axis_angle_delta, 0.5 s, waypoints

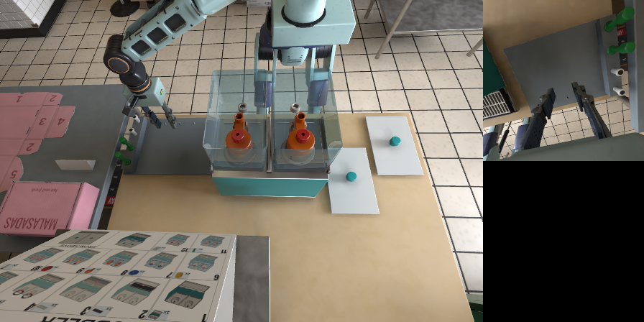R 385 -477 127, 1 0 -100, 0 -100 0, 43. Base. Camera 827 -144 780, -41 -8 -91, -4 100 -7

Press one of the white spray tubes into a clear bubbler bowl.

position: 0.0 0.0 0.0; rotation: -1.00 0.02 0.00 0.1
base: 0.0 -1.4 -0.1
